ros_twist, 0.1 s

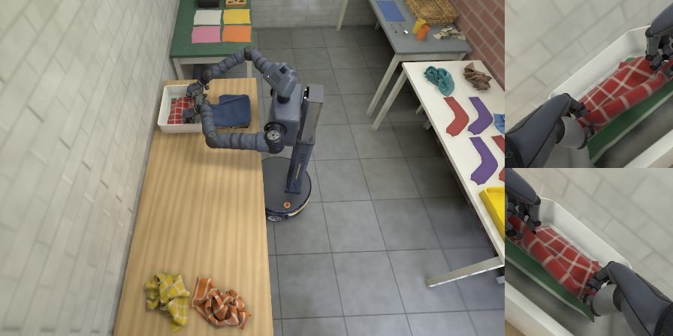R 694 -260 42, 17 12 -98, 93 31 20, 0, tips 18 45 122, 20 60 126, 4 58 125, -13 52 122, -28 53 110. L 665 -71 43, 20 -5 -98, -98 -6 -20, 0, tips 17 -46 121, 21 -61 125, 4 -60 125, -13 -56 122, -28 -58 109. Base. Camera 41 1103 1423, 9 -52 -85, -99 -15 -1

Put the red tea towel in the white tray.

right_twist: {linear: {x: -0.014, y: -0.004, z: 0.003}, angular: {x: 0.01, y: 0.05, z: 0.00}}
right_gripper: {position: 0.000}
right_thumb: {thumb_x: 0.000, thumb_y: 0.000, thumb_z: 0.000}
right_index: {index_x: 0.000, index_y: 0.000, index_z: 0.000}
right_middle: {middle_x: 0.000, middle_y: 0.000, middle_z: 0.000}
right_ring: {ring_x: 0.000, ring_y: 0.000, ring_z: 0.000}
right_little: {little_x: 0.000, little_y: 0.000, little_z: 0.000}
left_twist: {linear: {x: -0.004, y: -0.001, z: 0.001}, angular: {x: 0.00, y: 0.00, z: 0.00}}
left_gripper: {position: 0.000}
left_thumb: {thumb_x: 0.000, thumb_y: 0.000, thumb_z: 0.000}
left_index: {index_x: 0.000, index_y: 0.000, index_z: 0.000}
left_middle: {middle_x: 0.000, middle_y: 0.000, middle_z: 0.000}
left_ring: {ring_x: 0.000, ring_y: 0.000, ring_z: 0.000}
left_little: {little_x: 0.000, little_y: 0.000, little_z: 0.000}
cmd_vel: {linear: {x: 0.000, y: 0.000}, angular: {z: 0.00}}
